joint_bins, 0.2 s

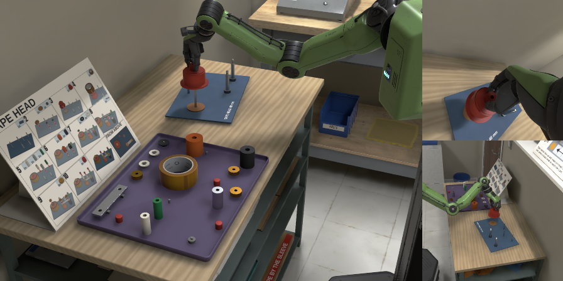R joints 39 38 85 -106 53, 550 -507 166, -1 0 -100, 30 -95 0, 19, tips 16 29 124, 24 63 125, 6 63 125, -10 43 56. Torso joints 687. Base. Camera 671 1121 918, -9 -84 -54, -99 12 -2

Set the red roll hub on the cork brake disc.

125 128 130 129 131 11 128 128 128 128 128 128 128 128 128 128 128 128 128 128 128 128
